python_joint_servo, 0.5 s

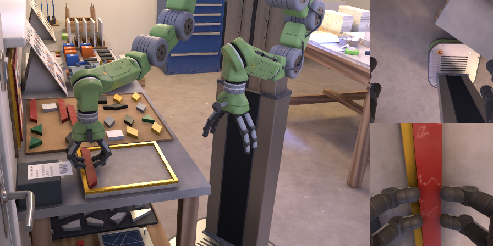R joints -10 20 36 33 146 107 8, 600 -105 30, 1 0 -100, -85 53 -1, 20, tips 18 -19 130, 18 17 130, -18 17 131, -18 -18 131. L joints 2 -60 81 89 124 143 -148, 330 206 137, 0 0 -100, 0 -100 0, 126, tips 18 74 147, 18 -74 147, -18 -74 147, -18 74 147. Torso joints 808. Base. Camera 1304 841 682, -71 -59 -40, -65 76 5
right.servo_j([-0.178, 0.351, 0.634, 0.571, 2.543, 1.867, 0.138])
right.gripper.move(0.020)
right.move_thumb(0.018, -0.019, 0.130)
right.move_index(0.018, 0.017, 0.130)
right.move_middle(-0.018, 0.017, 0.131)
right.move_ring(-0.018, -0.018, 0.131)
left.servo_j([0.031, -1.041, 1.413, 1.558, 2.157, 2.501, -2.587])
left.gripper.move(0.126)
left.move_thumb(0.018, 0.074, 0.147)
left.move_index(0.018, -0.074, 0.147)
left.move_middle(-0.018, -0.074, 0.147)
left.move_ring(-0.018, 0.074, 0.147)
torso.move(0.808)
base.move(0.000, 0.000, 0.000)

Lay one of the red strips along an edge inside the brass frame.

right.servo_j([-0.177, 0.356, 0.621, 0.569, 2.551, 1.852, 0.145])
right.gripper.move(0.023)
right.move_thumb(0.018, -0.021, 0.130)
right.move_index(0.018, 0.019, 0.130)
right.move_middle(-0.018, 0.019, 0.131)
right.move_ring(-0.018, -0.020, 0.131)
